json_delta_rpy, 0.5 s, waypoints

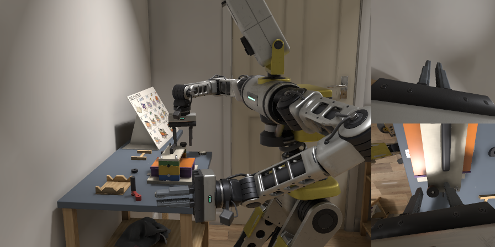R 310 -298 113, 0 0 -100, 99 -12 0, 50. L 429 369 169, 100 0 0, 0 0 100, 13. Base. Camera 457 1155 511, -11 -97 -21, -99 12 -2

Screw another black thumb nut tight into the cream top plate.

{"right": {"position": {"x": 2.2, "y": -4.8, "z": 20.0}, "rotation": {"roll": 0.1, "pitch": -0.1, "yaw": 0.2}}, "left": {"position": {"x": -0.1, "y": -0.1, "z": 0.1}}}
